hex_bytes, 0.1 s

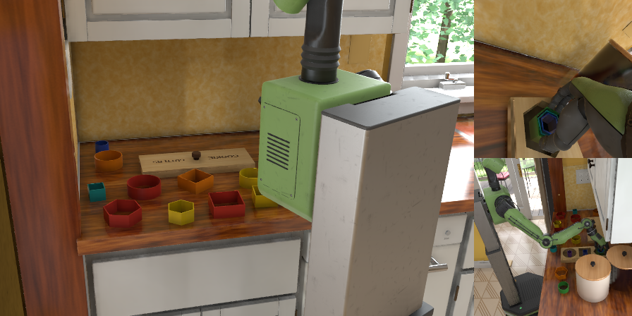R 185 661 1681, -2 100 1, 37 0 93, 50, tips 15 11 125, 24 75 126, 7 77 125, -10 43 56. Base. Camera 710, 1 39 92, 100 -2 0

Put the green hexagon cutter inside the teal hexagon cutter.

8008008008008008007B88027CB8007FF8267FF800826800800800800800800800
